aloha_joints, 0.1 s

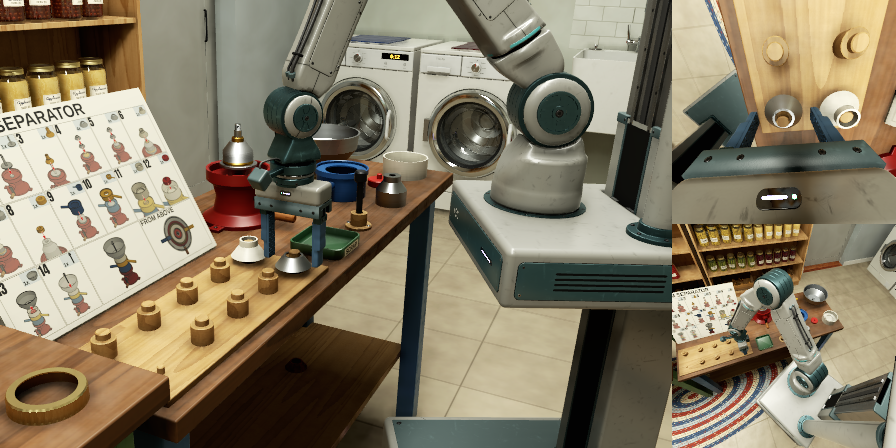R joints 5 35 16 124 -22 25 -33, 449 60 40, -1 -1 -100, 88 -47 0, 74. Torso joints 437. Base. Camera 452 1053 451, -7 -94 -34, -100 6 3
[0.087, 0.605, 0.282, 2.166, -0.388, 0.443, -0.580, 0.68, 0.437, 0.000, 0.000, 0.000]

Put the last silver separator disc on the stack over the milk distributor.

[0.070, 0.632, 0.263, 2.168, -0.404, 0.411, -0.565, 0.68, 0.437, 0.000, 0.000, 0.000]
